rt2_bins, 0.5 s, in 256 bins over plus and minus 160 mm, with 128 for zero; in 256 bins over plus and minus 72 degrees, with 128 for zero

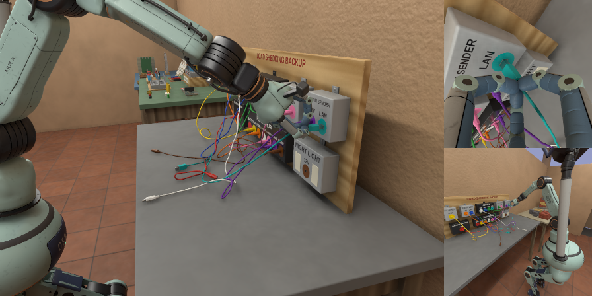R 655 -183 211, 77 4 -64, -63 -4 -77, 1, tips 0 -7 130, 9 3 133, -9 3 133. Base. Camera 315 -786 424, 22 91 -35, 97 -25 -4

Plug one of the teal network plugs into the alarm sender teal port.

0 132 128 128 128 128 128 255 128 128 128 128 128 128 128 128 128 128 128 128
